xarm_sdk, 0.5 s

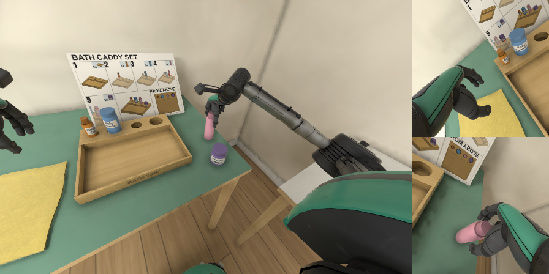R 560 -342 102, 0 0 -100, 96 -26 0, 59, tips 15 10 124, 24 85 126, 6 82 126, -10 40 66, -22 39 59. L 592 194 159, 1 0 -100, -100 0 -1, 52, tips 15 -13 125, 24 -80 126, 7 -80 126, -10 -40 66, -21 -40 59. Base. Head -31 31. Camera 171 -46 426, 61 -44 -66, -50 -86 11
right.set_servo_cartesian([559.5, -342.2, 102.4, 179.9, 0.1, 74.8])
right.set_gripper_position(519)
right.move_thumb(14.9, 9.8, 124.4)
right.move_index(23.8, 84.7, 125.7)
right.move_middle(5.9, 82.1, 125.5)
right.move_ring(-9.8, 40.1, 65.9)
right.move_little(-21.7, 38.8, 59.3)
left.set_servo_cartesian([591.7, 194.0, 159.4, -179.6, 0.0, -90.0])
left.set_gripper_position(460)
left.move_thumb(15.0, -13.2, 124.6)
left.move_index(23.6, -80.2, 125.8)
left.move_middle(6.6, -80.1, 125.6)
left.move_ring(-10.2, -40.4, 65.8)
left.move_little(-21.1, -39.6, 59.2)
base.move(0.0, 0.0, 0.0)
head.move(-30.7, 30.8)

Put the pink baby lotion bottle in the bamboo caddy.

right.set_servo_cartesian([559.2, -341.9, 94.3, 179.8, 0.1, 74.7])
right.set_gripper_position(382)
right.move_thumb(14.9, 17.3, 124.4)
right.move_index(23.8, 76.1, 125.7)
right.move_middle(5.8, 72.5, 125.6)
right.move_ring(-9.9, 40.8, 65.9)
right.move_little(-21.5, 38.8, 59.1)
left.set_servo_cartesian([591.7, 194.2, 159.3, -179.6, 0.0, -90.0])
left.set_gripper_position(461)
left.move_thumb(14.6, -12.7, 124.6)
left.move_index(24.0, -80.1, 125.7)
left.move_middle(6.5, -80.2, 125.5)
left.move_ring(-10.2, -40.4, 65.9)
left.move_little(-20.8, -39.6, 59.1)
base.move(0.0, -0.1, 0.0)
